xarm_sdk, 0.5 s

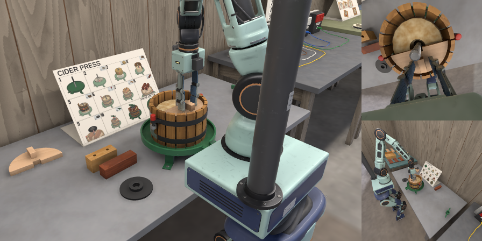R 365 -118 202, 0 0 -100, 1 -100 0, 46. Base. Camera -304 575 671, 62 -61 -49, -70 -71 1
arm.set_servo_cartesian([365.3, -117.8, 202.1, 179.8, 0.2, 0.5])
arm.set_gripper_position(285)
base.move(0.0, 0.0, 0.0)

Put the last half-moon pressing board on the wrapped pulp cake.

arm.set_servo_cartesian([366.7, -116.4, 235.4, 179.7, 0.4, 0.5])
base.move(-0.1, -0.1, 0.0)
